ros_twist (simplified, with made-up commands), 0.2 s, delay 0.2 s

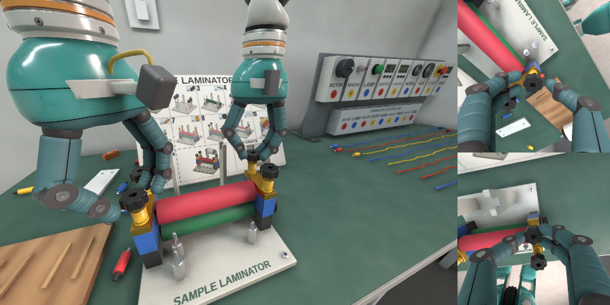R 461 -47 143, 0 1 -100, 23 -97 -1, 19, tips 0 -21 145, 12 16 146, -12 15 146. L 344 115 142, 0 -2 -100, -91 40 -1, 35, tips 0 26 146, 12 -26 146, -12 -25 147. Base. Head 0 26. Camera 200 0 266, 90 0 -44, 0 -100 0

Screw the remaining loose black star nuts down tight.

right_twist: {linear: {x: 0.000, y: 0.000, z: 0.000}, angular: {x: 0.00, y: 0.00, z: 0.00}}
right_gripper: {position: 0.004}
right_thumb: {thumb_x: 0.000, thumb_y: 0.000, thumb_z: 0.000}
right_index: {index_x: 0.000, index_y: 0.000, index_z: 0.000}
right_middle: {middle_x: 0.000, middle_y: 0.000, middle_z: 0.000}
left_twist: {linear: {x: 0.000, y: 0.000, z: -0.003}, angular: {x: 0.00, y: 0.00, z: 1.65}}
left_gripper: {position: 0.034}
left_thumb: {thumb_x: 0.000, thumb_y: -0.010, thumb_z: 0.003}
left_index: {index_x: 0.000, index_y: 0.008, index_z: 0.000}
left_middle: {middle_x: 0.000, middle_y: 0.011, middle_z: 0.000}
cmd_vel: {linear: {x: 0.000, y: 0.000}, angular: {z: 0.00}}
head: {pan: 0.00, tilt: 0.00}
